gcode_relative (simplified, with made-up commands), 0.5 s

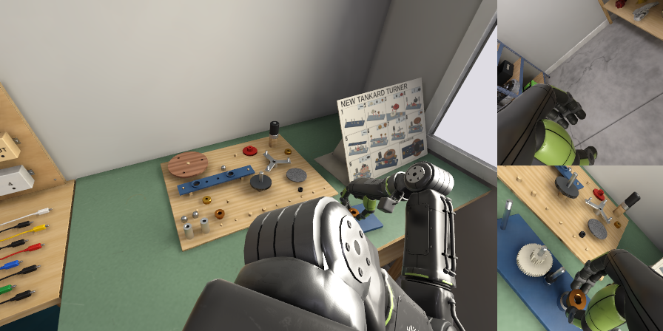R -78 -591 58, 0 -1 -100, 82 -57 1, 22, tips 15 27 124, 23 63 125, 6 65 125, -10 43 56, -22 42 51. L 221 533 284, 1 0 -100, -71 -71 -1, 41, tips 15 -19 124, 21 -75 125, 4 -75 125, -13 -75 121, -28 -76 109. Base. Head -70 40. Camera 46 -79 594, 26 -72 -64, -94 -34 0

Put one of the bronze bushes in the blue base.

T1 G91 G1 X2.8 Y-0.5 Z-11.8 A0.0 B0.0 C0.0 S6.8
T2 G91 G1 X0.0 Y0.0 Z0.0 A0.0 B0.0 C0.0 S40.4
